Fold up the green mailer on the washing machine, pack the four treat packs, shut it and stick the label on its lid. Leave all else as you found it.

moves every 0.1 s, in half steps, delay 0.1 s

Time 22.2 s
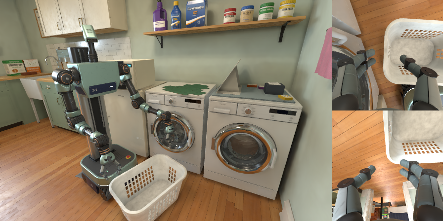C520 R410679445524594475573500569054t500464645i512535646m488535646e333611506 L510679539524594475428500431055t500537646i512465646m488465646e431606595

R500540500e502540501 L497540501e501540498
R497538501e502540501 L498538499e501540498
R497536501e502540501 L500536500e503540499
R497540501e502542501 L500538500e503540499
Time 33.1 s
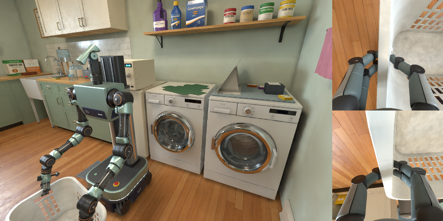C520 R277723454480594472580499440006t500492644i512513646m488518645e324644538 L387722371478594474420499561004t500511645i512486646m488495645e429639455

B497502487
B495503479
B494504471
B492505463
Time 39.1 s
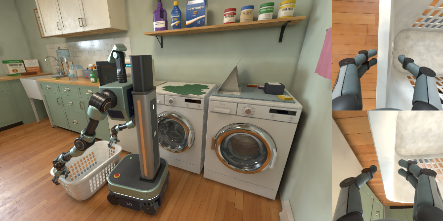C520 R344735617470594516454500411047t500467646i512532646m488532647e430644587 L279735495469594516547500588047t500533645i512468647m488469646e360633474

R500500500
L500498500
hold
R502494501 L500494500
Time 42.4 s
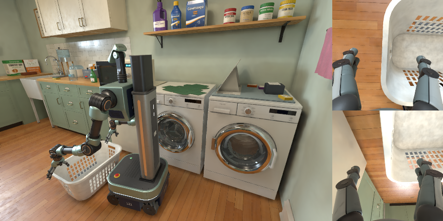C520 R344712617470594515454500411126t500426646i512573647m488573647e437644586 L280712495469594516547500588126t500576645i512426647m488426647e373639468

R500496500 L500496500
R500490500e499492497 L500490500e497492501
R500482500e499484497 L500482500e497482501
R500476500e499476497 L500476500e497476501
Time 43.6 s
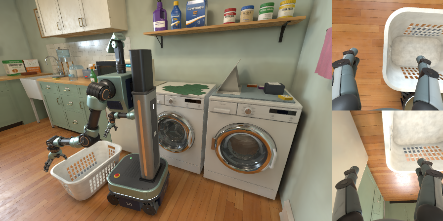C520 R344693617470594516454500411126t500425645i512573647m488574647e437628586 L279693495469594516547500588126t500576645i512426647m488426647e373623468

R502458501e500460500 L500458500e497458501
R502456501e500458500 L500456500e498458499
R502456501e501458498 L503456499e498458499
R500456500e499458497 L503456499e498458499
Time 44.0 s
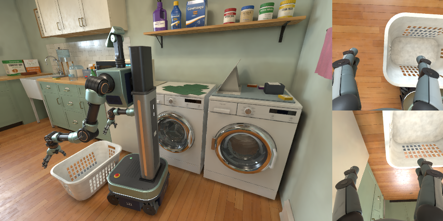C520 R344684617470594516454500411126t500425645i512573647m488574647e437619586 L279684495469594516547500588126t500576645i512426647m488426647e373614468

R500458500e499458497 L500456500e497456501
R500456500e499458497 L500456500e497458501
R500458500e499460497 L502458501e497458501
R502460501e499460497 L502460501e498458499
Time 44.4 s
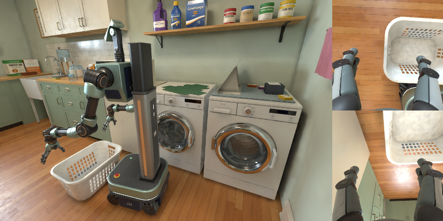C520 R344675617470594516453500411126t500425645i512573647m488574647e437609586 L279675495469594516547500588126t500576645i512426647m488426647e373605468

R503456499e501458498 L502456501e498458499
R503456499e501458498 L500454500e498458499
R500460500e498460499 L501458498e498458499
R500456500e498458499 L501456498e498458499
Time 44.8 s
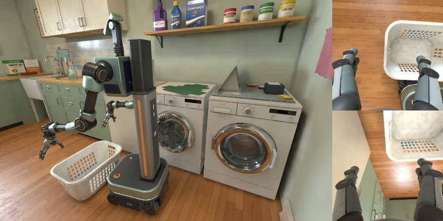C520 R344666617470594516454500411126t500425645i512573647m488574647e437600586 L279666495469594516547500588126t500576645i512426647m488426647e373596468

R500456500e498458499 L502458501e497458501
R502454501e501458498 L502454501e497456501
R502458501e498460499 L502458501e497458501
R502458501e498460499 L501456498e498458499
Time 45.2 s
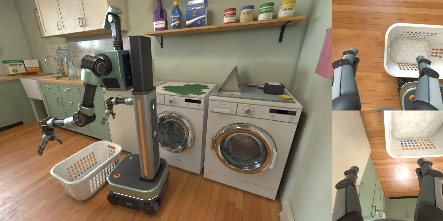C520 R344657617470594516454500411126t500425645i512573647m488574647e437591586 L279657496469594516547500588126t500576645i512426647m488426647e373586468

R500460500e499460497 L501458498e498458499
R500458500e499460497 L502458501e497458501
R501456498e499460497 L502458501e497458501
R503456499e501458498 L502456501e497458501
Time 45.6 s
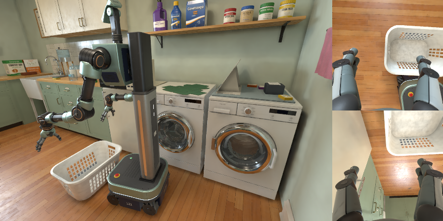C520 R344648617470594516453500411126t500425645i512573647m488574647e437582586 L279648495470594516547500588126t500576645i512426647m488426647e373577468

R502458501e500458500 L501458498e496456501
R502456501e498458499 L500456500e497456501
R500456500e498458499 L500454500e498458499
R502458501e499460497 L502456501e498458499
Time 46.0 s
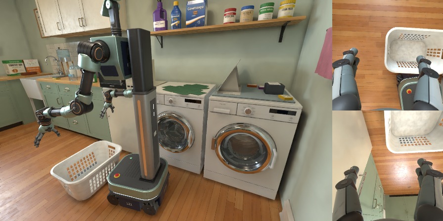C520 R344639617470594516454500411126t500425645i512573647m488574647e437573586 L279639495469594516547500588126t500576645i512426647m488426647e373568468

R502456501e498458499 L503458499e498458499
R503456499e499458497 L503458499e498458499
R501456498e499458497 L502456501e497458501
R500460500e498460499 L502458501e497458501
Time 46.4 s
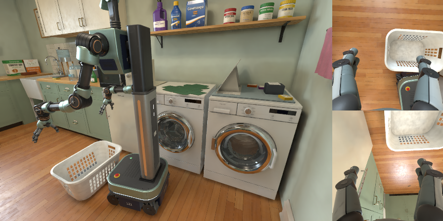C520 R344629617470594516453500411126t500425645i512573647m488574647e437564586 L279630495469594516547500588126t500576645i512426647m488426647e373559468

R502466501e498460499 L502464501e496458501
R502472501e498462499 L500470500e495458503
R502480501e498472499 L500478500e495470503
R500486500e498486499 L502486501e497484501
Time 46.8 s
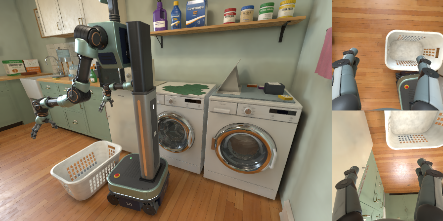C520 R344623617470594516454500411126t500425645i512573647m488574647e437555586 L279623495469594516547500588126t500576645i512426647m488426647e373550468

L503494499
hold
hold
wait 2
R492478497492528506500t500509501i500492500m500492500 L521464507504506501500t500491500i500508500m500508500
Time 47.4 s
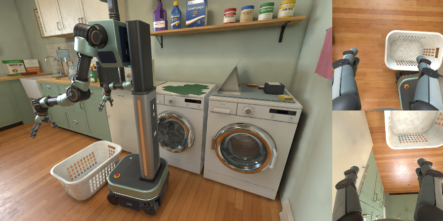C520 R344622617470594515454500411126t500425645i512573647m488574647e437553586 L279622495469594516547500588126t500576645i512426647m488426647e373548468

R482460496482556509500t500513501i500489500m500488500 L540430513506510500500t500487500i500512500m500512500
R478452495478566509500t500512500i500489500 L552414515506514502500t500488500m500511500
R479452493476566509500t500509499i500490499m500490499 L553412518508514503500t500491499i500510499m500510499
R481452494476566509500t500506499i500490499m500490499 L554406520508514501500t500493500i500510500m500511500
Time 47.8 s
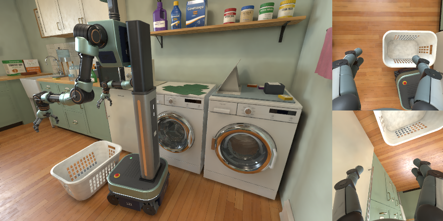C520 R341616617470594515428488432109t500436646i512563647m488563647e434553585 L286610498470593521552498585109t500564646i512437647m488437647e381551465

R482454496476566509500t500505500i500489500m500490500 L556404521510516501500t500494500i500511500m500511500
R483454494475566511500t500505500i500488500m500488500 L558402521510516501500t500494500i500511500m500512500
R485454495478564509500t500507500i500488497m500488497 L557406519508516501500t500493500i500511498m500511497
R485452495478566509500t500508500i500488493m500488494 L555404518508516501500t500493500i500511494m500511493
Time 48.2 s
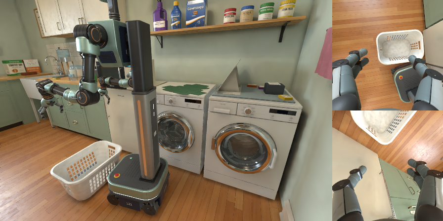C520 R337606615471595513406474478090t500443646i512550647m488551647e430553586 L298590502471591530562493579089t500556646i512449647m488450647e390552461

R487454496476566509500t500508500i500487487m500487487 L554404520508516501500t500492500i500512488m500513487
R487452494475566511500t500508498i500488487m500488487 L552410520508514501500t500492498i500512486m500512487
R487452494475564511500t500509495i500490491m500490490 L547420518508514501500t500491494i500511489m500510490
R487452494475564511500t500509491i500497496m500497495 L544428515508512501500t500491491i500503495m500503496
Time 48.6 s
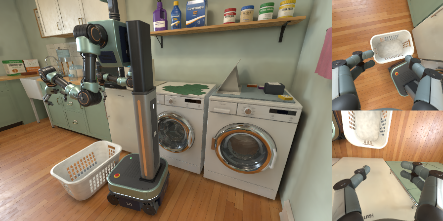C520 R333596614470595511410468530063t500453645i512533635m488533635e426553586 L310569507474589538570490571064t500547645i512465636m488467635e392552459

R487450494475566511500t500510488i500498499m500498499 L538438513506510500500t500490487i500503498m500502498
R487448494475566511500t500511488i500499499 L523462508t500489489m500501500
R487448494477566511500t500508495i500498499m500498499 Lt500492496m500502499
R487448494477564513500t500503504i500494498m500494498 L502498501500502500500t500497504i500506498m500506498
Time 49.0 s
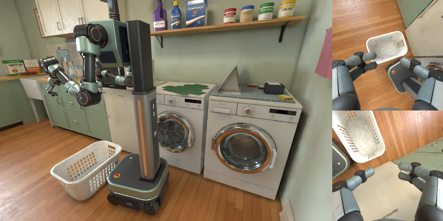C520 R330585613467594509439471574045t500466633i512529631m488529631e423552586 L317557510476587544575488565046t500534632i512471631m488471631e391552459

R490448492474564515500t500496503i500499500m500499500 Lt500504503i500501500m500501500
R491446495474562515500t500500497 Lt500500497
R489442496476564515500t500502495 Lt500498495
R489440496475564517500
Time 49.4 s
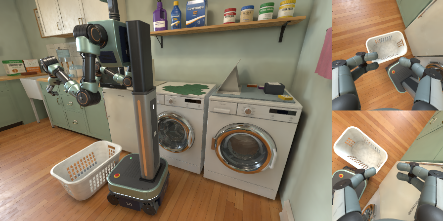C520 R327574612462592509484484597042t500467633i512526630m488527630e420552585 L318557510477587544575488565042t500533633i512473630m488474630e391552459

R491442495475562519500t500499500i500499500m500499500 Lt500500499i500501500m500501500
R491440497475560519500t500501499i500501500m500501500 Lt500499499i500499500m500499500
R492444497475554519500 Lt500499500
R496466499484534511500m500501500 Li500499500
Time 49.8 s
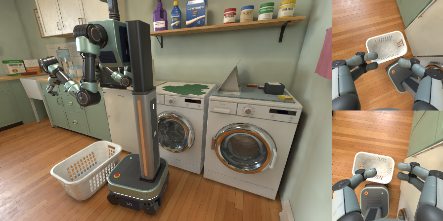C520 R324561611454588512531503595040t500469630i512527630m488527631e416551583 L317557510477587544575488565040t500530630i512473630m488473630e391552459

R500488500494512504500t500501500
hold
hold
R503500499
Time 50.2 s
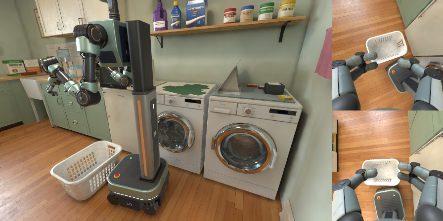C520 R323557611451586512545513589040t500471629i512528630m488528631e414551582 L317557510477587544575488565040t500529630i512472630m488472630e391552459

hold
B498501496
B492506487
B483512473
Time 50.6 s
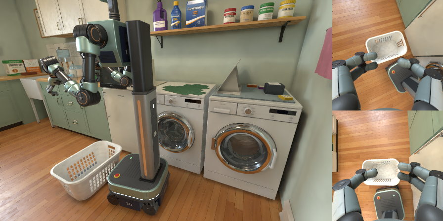C520 R325557611451586513545512588040t500471629i512528630m488528631e415551582 L318557510477587544576487564040t500529630i512472630m488472630e391552459

B474518459
B466523447
L506496494 B461528439
B457532431
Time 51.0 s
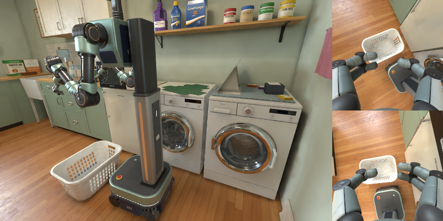C520 R347557613453586519557512582040t500471629i512528630m488528631e430551574 L327557514483587547584488553040t500529630i512472630m488472630e392552454

B457533428
L496500499 B456533426
B457532428
B461529435
